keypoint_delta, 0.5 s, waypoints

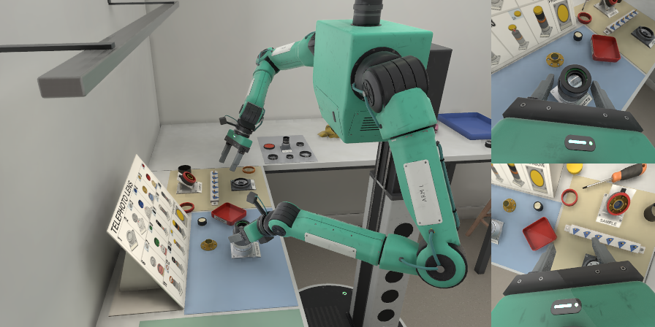R -76 632 1277, -43 86 -26, -51 0 86, 73. L -19 705 945, -56 62 56, 71 0 71, 75. Base. Camera 776, -1 44 90, 100 1 0

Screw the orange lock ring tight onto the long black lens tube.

R499510538547509504514510479 L517449452493499498498500493 B500500500
